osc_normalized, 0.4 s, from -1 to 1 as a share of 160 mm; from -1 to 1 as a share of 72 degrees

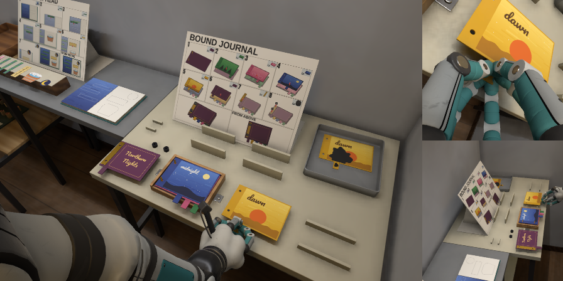R 596 127 27, 75 34 -57, 22 -94 -26, 5, tips 0 -10 143, 5 -2 145, 5 8 144, -8 8 145, -11 -3 146. Base. Camera 346 -121 703, 41 56 -72, 78 -62 -3

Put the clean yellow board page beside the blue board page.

[-0.006, -0.003, 0.030, 0.057, -0.129, 0.000, 0.64, 0.000, 0.000, 0.000, 0.000, 0.000, 0.000, 0.000, 0.000, 0.000, 0.000, 0.000, 0.000, 0.000, 0.000, 0.000, 0.000, 0.000, 0.000]
